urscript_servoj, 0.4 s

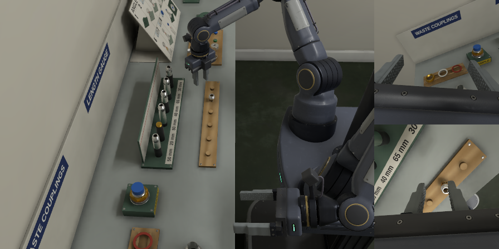R joints 55 40 60 99 -58 72 -108, 455 -335 107, 0 0 -100, -73 -68 0, 37. L joints 59 -31 -5 144 86 60 24, 322 342 322, 98 -7 -21, -15 -89 -43, 110. Torso joints 495. Base. Camera 374 743 1047, 9 -66 -74, -100 -8 -5
servoj([0.9537, 0.6931, 1.0439, 1.7197, -1.0175, 1.2508, -1.8889]) # right
rq_move(169) # right
servoj([1.0345, -0.5459, -0.0890, 2.5113, 1.4928, 1.0415, 0.4269]) # left
rq_move(0) # left
set_torso([0.495])
set_base([0.000, 0.000, 0.0000])

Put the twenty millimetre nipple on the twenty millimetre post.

servoj([1.0592, 0.7271, 1.1144, 1.9094, -1.1232, 1.1804, -2.3537]) # right
servoj([1.0347, -0.5465, -0.0891, 2.5113, 1.4927, 1.0414, 0.4278]) # left
